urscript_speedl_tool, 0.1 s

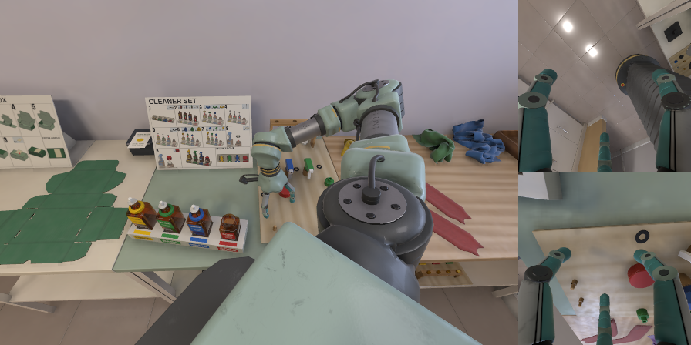R 57 590 412, 15 99 -2, 51 -6 86, 102, tips 0 -63 151, 49 29 152, -49 29 152. L -485 311 -245, 0 100 0, 14 0 99, 142, tips 0 82 147, 71 -41 147, -71 -41 147. Base. Head -52 47. Camera 659, 0 74 68, 100 0 0

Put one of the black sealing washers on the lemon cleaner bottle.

speedl(in_tool([0.070, 0.030, 0.014, 0.06, 0.11, 0.37]), a=5) # right
rq_move(47) # right
set_thumb([0.000, 0.048, -0.001]) # right
set_index([-0.038, -0.023, 0.001]) # right
set_middle([0.040, -0.021, 0.000]) # right
speedl(in_tool([0.000, 0.000, 0.000, 0.00, 0.00, 0.00]), a=5) # left
rq_move(0) # left
set_thumb([0.000, 0.000, 0.000]) # left
set_index([0.000, 0.000, 0.000]) # left
set_middle([0.000, 0.000, 0.000]) # left
set_base([0.000, 0.000, 0.00])
set_head([0.00, 0.00])
